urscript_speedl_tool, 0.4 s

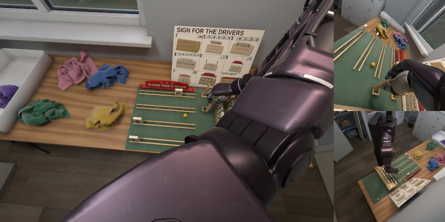R 211 519 298, -1 100 -4, -92 1 40, 9, tips 13 31 105, 18 52 103, 3 53 103, -8 34 55, -18 33 50. Base. Head -32 64. Camera 654, 0 90 44, 100 0 0

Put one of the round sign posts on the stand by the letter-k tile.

speedl(in_tool([0.196, -0.163, -0.080, 0.11, 0.52, -0.31]), a=5)
rq_move(255)
set_thumb([0.000, 0.000, 0.000])
set_index([0.000, 0.000, 0.000])
set_middle([0.000, 0.000, 0.000])
set_ring([0.000, 0.000, 0.000])
set_little([0.000, 0.000, 0.000])
set_base([0.000, 0.000, 0.000])
set_head([0.00, 0.00])
